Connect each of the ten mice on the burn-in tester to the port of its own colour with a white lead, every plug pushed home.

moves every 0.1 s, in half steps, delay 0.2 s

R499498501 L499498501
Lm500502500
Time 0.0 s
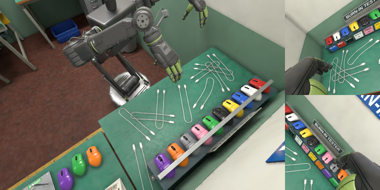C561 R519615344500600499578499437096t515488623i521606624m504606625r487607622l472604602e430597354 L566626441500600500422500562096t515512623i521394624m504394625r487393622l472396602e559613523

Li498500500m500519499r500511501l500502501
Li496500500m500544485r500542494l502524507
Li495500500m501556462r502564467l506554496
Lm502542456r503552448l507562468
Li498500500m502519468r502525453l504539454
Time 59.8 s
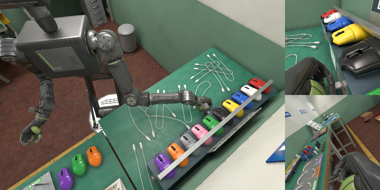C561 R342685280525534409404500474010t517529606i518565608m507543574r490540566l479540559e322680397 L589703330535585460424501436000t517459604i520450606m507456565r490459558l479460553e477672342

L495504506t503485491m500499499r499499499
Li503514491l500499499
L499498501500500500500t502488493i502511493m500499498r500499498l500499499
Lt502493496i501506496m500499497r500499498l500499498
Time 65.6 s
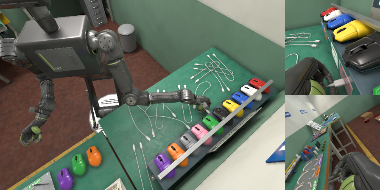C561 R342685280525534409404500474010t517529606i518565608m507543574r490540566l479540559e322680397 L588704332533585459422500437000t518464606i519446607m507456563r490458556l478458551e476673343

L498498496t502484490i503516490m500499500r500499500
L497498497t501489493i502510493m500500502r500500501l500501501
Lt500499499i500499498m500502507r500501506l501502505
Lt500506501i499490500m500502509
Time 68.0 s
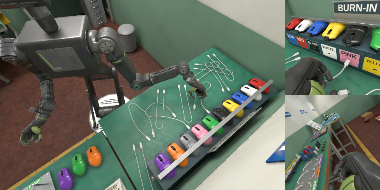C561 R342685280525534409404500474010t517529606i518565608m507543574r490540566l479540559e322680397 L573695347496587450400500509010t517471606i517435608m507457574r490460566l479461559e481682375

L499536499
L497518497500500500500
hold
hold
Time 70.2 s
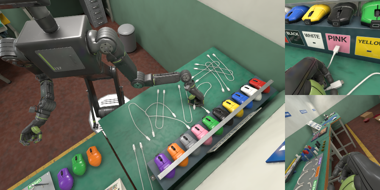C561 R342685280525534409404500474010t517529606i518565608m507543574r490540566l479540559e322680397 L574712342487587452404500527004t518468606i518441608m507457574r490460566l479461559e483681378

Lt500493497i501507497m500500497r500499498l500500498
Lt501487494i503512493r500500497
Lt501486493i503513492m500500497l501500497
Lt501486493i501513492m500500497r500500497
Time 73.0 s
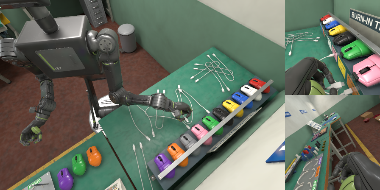C561 R342685280525534409404500474010t517529606i518565608m507543574r490540566l479540559e322680397 L550687313531585457419500441002t517466606i519443609m507455563r490457556l478458551e453681351

L509496490503490503500e521496489
L519494482507482504500e541490481
L519496479506486503500e540492488
L515498481e530496497
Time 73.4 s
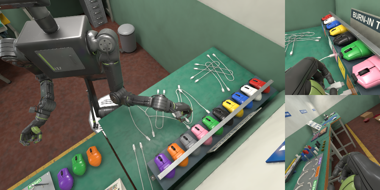C561 R342685280525534409404500474010t517529606i518565608m507543574r490540566l479540559e322681397 L551686312532585459422500438002t518466607i518443609m507455563r490457556l478458551e454681350

L509498487e523498504
L505496494e519500509
L504498496e516502509
L503498494e516502506
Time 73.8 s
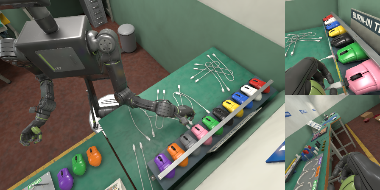C561 R342685280525534409404500474010t517529606i518565608m507543574r490540566l479540559e321680397 L554686309533587463425500434002t518466607i518443609m507455563r490457556l478458551e461679349

Lt501493497i502509495e512500505
Lt502491496i502510494
L501500496t502490495i502511493
Lt502488494i503513492
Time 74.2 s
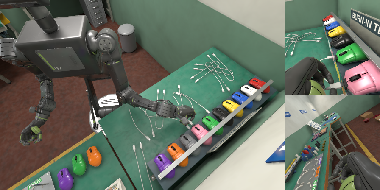C561 R342685280525534409404500474010t517529606i518565608m507543574r490540566l479540559e321680397 L555686308533587463425500434002t517466606i518443609m507455563r490457556l478458551e464680351

Lt502487493i503514491
Lt502486492i503515490
hold
L499500501i503515490e503504505
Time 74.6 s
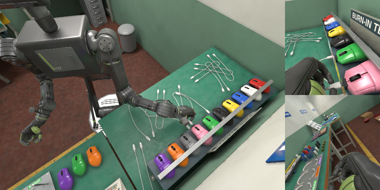C561 R342685280525534409404500474010t517529606i518565608m507543574r490540566l479540559e321680397 L555686308533587463425500434002t517466606i518443609m507455563r490457556l478458551e464680351

L493498507t503486493e505506515
L491498513t503488494i502514491e505508521
L491496513t502492496i502510494e505506521
L492498509t501493497i502508496e505504512
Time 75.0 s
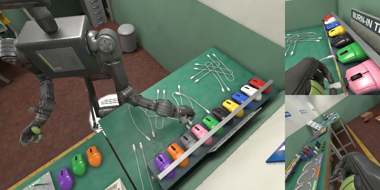C561 R342685280525534409404500474010t517529606i518565608m507543574r490540566l479540559e322681397 L554686309533587462425500434002t517466607i519443609m507455563r490457556l478458551e465681353

hold
Li500508495
hold
hold
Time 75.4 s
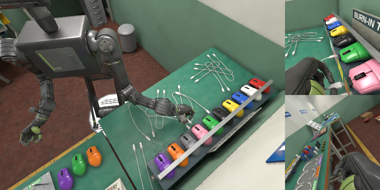C561 R342685280525534409404500474010t517529606i518565608m507543574r490540566l479540559e322681397 L553686311533587462425500434002t518466607i519443609m507455563r490457556l478458551e466682356

hold
hold
L500498503
hold
L499498501
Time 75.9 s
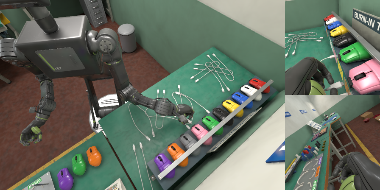C561 R342685280525534409404500474010t517529606i518565608m507543574r490540566l479540559e322681397 L553686311533587462425500434003t518467607i518443609m507455563r490457556l478458551e466682356

hold
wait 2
L500498500
L501496493500510494500e513506525
L504492487499520489500e525510547
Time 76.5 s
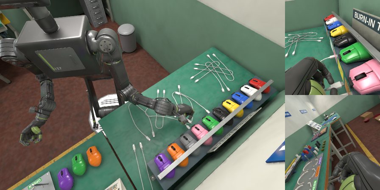C561 R342685280525534409404500474010t517529606i518565608m507543574r490540566l479540559e322681397 L553686311533587462425500434003t518467607i518443609m507455563r490457556l478458551e465682356

L504494490500516492500e525506538
L503496494e520502520
L504498493e519498509
L504498493e517498508
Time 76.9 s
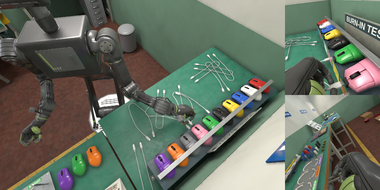C561 R342685280525534409404500474010t517529606i518565608m507543574r490540566l479540559e322680397 L554685309534585459419505442003t518467607i518443609m507455563r490457556l478458551e469683363

Lt501492496
Lt501491495i502510494
L501500496t501489494i502511493
Lt502488494i503512493
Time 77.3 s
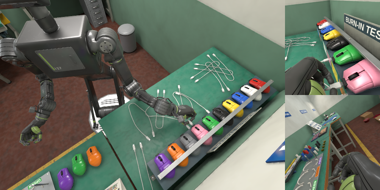C561 R342685280525534409404500474010t517529606i518565608m507543574r490540566l479540559e321681397 L555685308534585459419505442003t518467607i518443609m507455563r490457556l478458551e473683364

Lt502486493i503513492
Lt502485492i503515491
L497498503e503500508
L492498512t504490495i502512493e507502519
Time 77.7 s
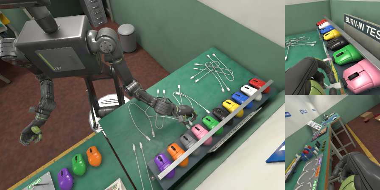C561 R342685280525534409404500474010t517529606i518565608m507543574r490540566l479540559e321681397 L555685308534585459419505442002t517466606i520443609m507455563r490457556l478458551e473683364

L489498515t503491495i502510493e508504524
L489498515t502493496i501508495e507504522
Le504500514
hold
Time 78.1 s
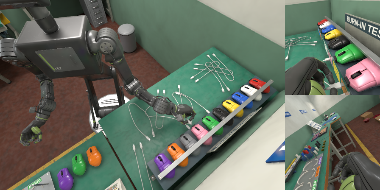C561 R342685280525534409404500474010t517529606i518565608m507543574r490540566l479540559e322681397 L554685309534585459419505442002t518466607i520443609m507455563r490457556l478458551e474683368

hold
hold
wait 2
L503498494498506496500
L507500490498510493500
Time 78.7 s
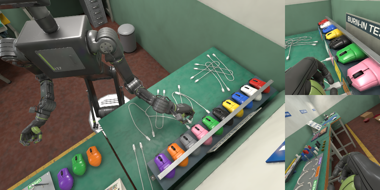C561 R342685280525534409404500474010t517529606i518565608m507543574r490540566l479540559e322680397 L553685310534585459419505442002t518467607i518443609m507455563r490457556l478458551e474683369

L507502490
L505500494
L505498494499500499500
L504498493
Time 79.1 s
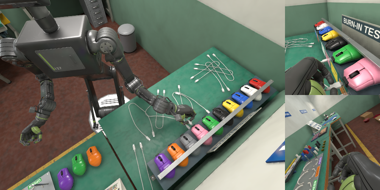C561 R342685280525534409404500474010t517529606i518565608m507543574r490540566l479540559e322680397 L554686309535583457416507446002t518467607i518443609m507455563r490457556l478458551e475683371

L503496494
Lt501491495i502510494
Lt501489494i502511493
Lt501488494i502512493
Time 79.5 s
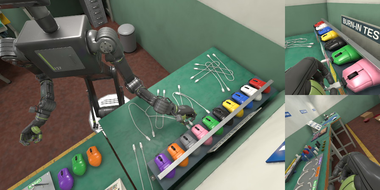C561 R342685280525534409404500474010t517529606i518565608m507543574r490540566l479540559e322680397 L555686308535583457416507446002t518466607i518443609m507455563r490457556l478458551e475683370

Lt502487493i503514492
L500498497t502485492i503515490
Lt503483490i504517488
L501498496t504478486i505521484
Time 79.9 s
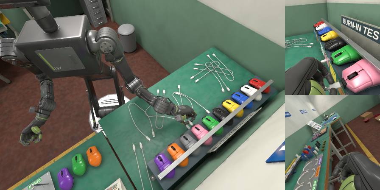C561 R342685280525534409404500474010t517529606i518565608m507543574r490540566l479540559e322680397 L555686308535583456416507446002t517466607i518443609m507455563r490457556l478458551e475683370

L501498493t504477485i505522483
L501498493
L503498494
L503498494
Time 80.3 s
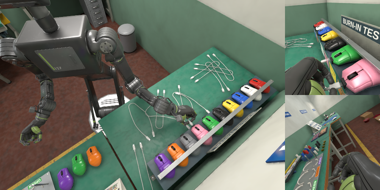C561 R342685280525534409404500474010t517529606i518565608m507543574r490540566l479540559e322680397 L555686308535583457416507445002t517466607i518443609m507455563r490457556l478458551e475683370

hold
hold
hold
hold
L501498493501496501500t505473481i506525480
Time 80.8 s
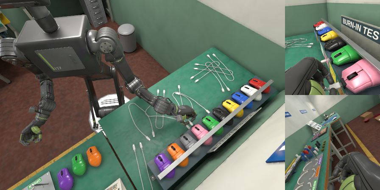C561 R342685280525534409404500474010t517529606i518565608m507543574r490540566l479540559e322680397 L555686308535583457416507446002t517466607i518443609m507455563r490457556l478458551e475683370

L501496493503492503500t506471478i507527477
L502496489504488501500t506470477i507528476
L503498484503486500500
L505498483500486500500
L505498480499490499500t508472479i508530474
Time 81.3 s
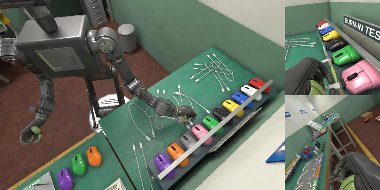C561 R342685280525534409404500474010t517529606i518565608m507543574r490540566l479540559e322680397 L555685307536584459419507442002t516466607i518443609m507455563r490457556l478458551e476682366

L507498480499494499500
L508500483500496500500t508475483i508532471
L506500487500500500500t508475482i508532473
L504502490500504500500
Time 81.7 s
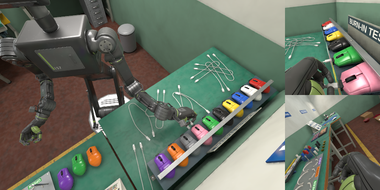C561 R342685280525533409404500474010t517529606i518565608m507543574r490540566l479540559e322680397 L556685306540584464425507434000t514462604i518439610m507455563r490457556l478458551e475681362

hold
L502502491499502501500
hold
hold
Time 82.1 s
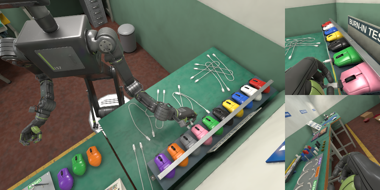C561 R342685280525534409404500474010t517529606i518565608m507543574r490540566l479540559e322680397 L556685306540584464425508435000t513461604i518439610m507455563r490457556l478458551e475681362

L501500496
L499498499t506481488i506526481
L499498499t502493496i502510495
Lt500501500i500499500
Lt500503500i500496500
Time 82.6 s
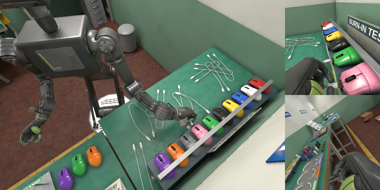C561 R342685280525534409404500474010t517529606i518565608m507543574r490540566l479540559e322680397 L556685306540584463424507435000t514462604i518439610m507455563r490457556l478458551e475681362

Lt500505500i499494500
Lt501510502i499492498m500501505r500502504l500502504
Lt502508503i499496498m500501506l500501503
Lt503505501m500500506r500502507l501502506
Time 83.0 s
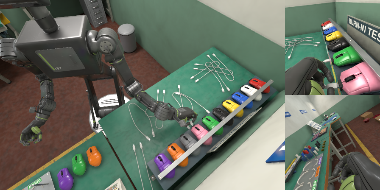C561 R342685280525534409404500474010t517529606i518565608m507543574r490540566l479540559e322680397 L556685306539584463424507435002t514463604i518438610m507455563r490457556l478458551e475681362

L497498503t503502500i500501499m499500506r500500504l500500503
L496502510497502503500t502501500m499500506r500500504l500500503
L494506516495504506500r500500502l500500502
L493508520493506507500m500500502r500500502
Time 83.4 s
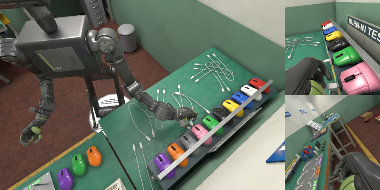C561 R342685280525534409404500474010t517529606i518565608m507543574r490540566l479540559e322680397 L556685306539584463424507435013t516472606i517432608m507456570r490459562l478460556e475681362

L494508519495506506500r500500502
L495504512497504503500l501500501
Lr500501501
hold
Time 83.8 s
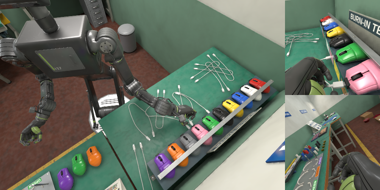C561 R342685280525534409404500474010t517529606i518565608m507543574r490540566l479540559e322680397 L555687309534584458421501438013t517472606i517433608m506456574r490459565l478460558e473683366

Ll500501501
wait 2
Lt500495500i500505500
L501498501
Li500505500e507500507
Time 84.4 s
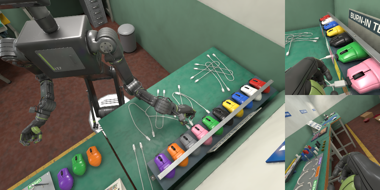C561 R342685280525534409404500474010t517529606i518565608m507543574r490540566l479540559e322680397 L554687310533584458421500439013t517472606i517433608m506456574r490460566l479461560e473683367

Li501505500
Li501505500
Lt500503500i501505500
Lt500504500i500505500
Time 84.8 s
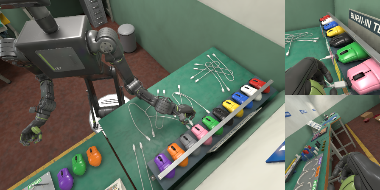C561 R342685280525534409404500474010t517529606i518565608m507543574r490540566l479540559e322680397 L555687310533584458421500439005t517467606i518439608m506456574r490460566l479461560e474683368

Li500505500
Li500505499
Lt500499500i500502499
Lt501493498i501506496m500500499r500500498l500499498
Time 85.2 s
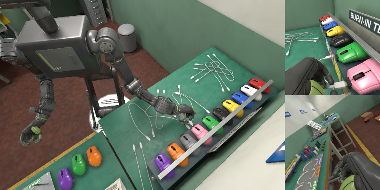C561 R342685280525534409404500474010t517529606i518565608m507543574r490540566l479540559e322680397 L555687310533584458421500439005t517471606i519445609m506456574r490460566l479461560e474683368

Lt501487495i502510493m500500497r500500497l501500497
L497498500t502484492i503514490r500500497l501500497
Li503515489m500500497r500500497l501499497
L497496497t502483490i502518487m500500497r500500497l501499498
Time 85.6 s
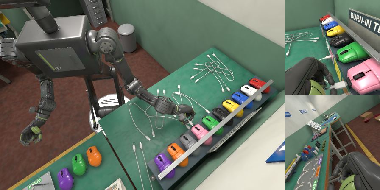C561 R342685280525534409404500474010t517529606i518565608m507543574r490540566l479540559e322680397 L555687310533584458421500439002t518467607i520445608m506456572r490460564l479461557e474683368

L494496497m500500497r500500497l500500498
L493496496m500500497r500500497l500500498
L493494496m500500497l500500498
L498494490499498501500m500500497r500499497l500499498
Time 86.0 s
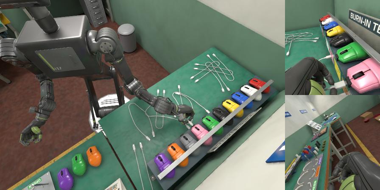C561 R342685280525534409404500474010t517529606i518565608m507543574r490540566l479540559e322680397 L554687310533584458421500439001t517467607i519445609m506456569r490460561l479460555e474683368

L503496484500496500500
L509496478499494499500i504518488m500499497l500499498
L511496475499496499500
L512498478t503484490r499499499l500499499
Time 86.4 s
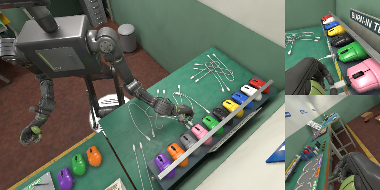C561 R342685280525533409404500474010t517529606i518565608m507543574r490540566l479540559e321680397 L554687309534585459423500436001t518467607i519445609m506456565r490459557l479459552e474683366

hold
L504502493500502500500
L497502500500504500500i504520486r500498499
L497502500
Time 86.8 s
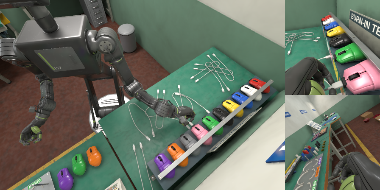C561 R342685280525533409404500474010t517529606i518565608m507543574r490540566l479540559e321680397 L555686307535584459424500435002t515466607i518444610m506455563r490459556l478458551e474682363

L497502500
hold
hold
L500500500503510503500t503483489i504521483
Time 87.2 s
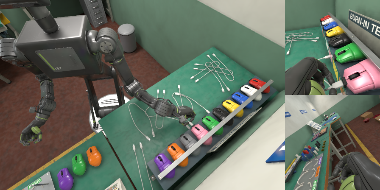C561 R342685280525534409404500474010t517529606i518565608m507543574r490540566l479540559e322680397 L554686308534584458423500437002t516466607i519444610m506455563r490457556l478458551e474682365

L503500500504518504500
L503498497503508503500i504522483
L502498491503494500500t503482489i505521484
L504498487501490499500
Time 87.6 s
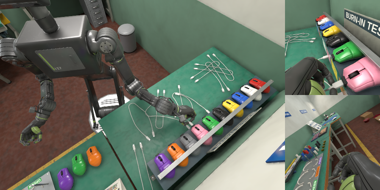C561 R342685280525534409404500474010t517529606i518565608m507543574r490540566l479540559e322680397 L555687308529586457418500443002t517467607i519444610m506455563r490457556l478458551e475682366

L506498484500490500500
L508498483500492500500
hold
L504500490499506499500
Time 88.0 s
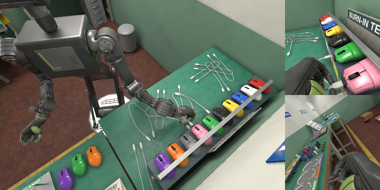C561 R342685280525533409404500474010t517529606i518565608m507543574r490540566l479540559e321680397 L555686308532586461423500437002t516466607i518444610m506455563r490457556l478458551e475681363

L501500496499514499500
L500500497500512500500
hold
hold
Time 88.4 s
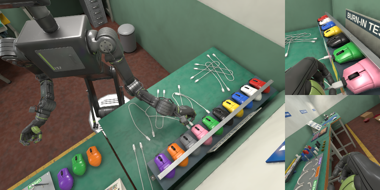C561 R342685280525534409404500474010t517529606i518565608m507543574r490540566l479540559e322680397 L555686308531586458419500441002t516466607i518444610m506455563r490457556l478458551e475682364

L498498496
L499498499t504487493i504517488
Lt501495498i501506497
Lt500501500i500499500
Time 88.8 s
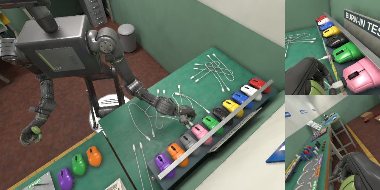C561 R342685280525534409404500474010t517529606i518565608m507543574r490540566l479540559e322680397 L555686308530586458419500442002t516466607i518444610m506455563r490457556l478458551e475682365

Lt500504500i500497500
L499500499t500506501i499495500
Lt501508500i499490498m500501505r500502504l501502502
L499498501t501502500i499492498m500502507r500501504l501503503
Lt502499499i500496498m500501509r500502507l500501504
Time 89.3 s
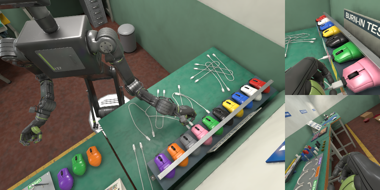C561 R342685280525534409404500474010t517529606i518565608m507543574r490540566l479540559e322680397 L555686308530586458419500442005t516469607i518442610m506455563r490457556l478458551e475682365

L499494501i500501500m500500506r500500504l500501503
L497486503i500502500m500499504r500500504
L493478507t500499500r500500502l500500502
L480468525r500500502l500500502e499504516
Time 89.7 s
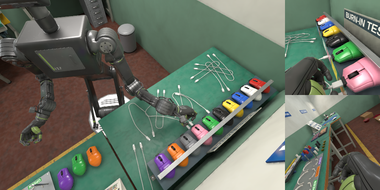C561 R342685280525534409404500474010t517529606i518565608m507543574r490540566l479540559e322680397 L555686308530586458419500442011t517472606i517434608m506457572r490459562l478460555e475682365

L464464543m500500501r500500502e490510529
L446468551499504499500l501500502e475516540
L430476545496512499500r500501501e459518549
L413486522491522498500r500501501l501500502e461516567
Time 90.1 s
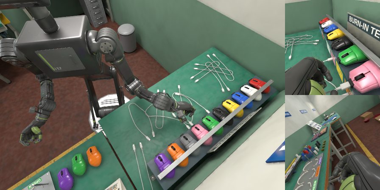C561 R342685280525534409404500474010t517529606i518565608m507543574r490540566l479540559e322680397 L550680313530586458419500442010t518471606i517435608m506456574r490459565l478461557e475683368

L406498497490530496500l500500501e484508590
L401506481488534495500e506498604
L401510476487536496500e521486602
L401512473487538499500e515482588
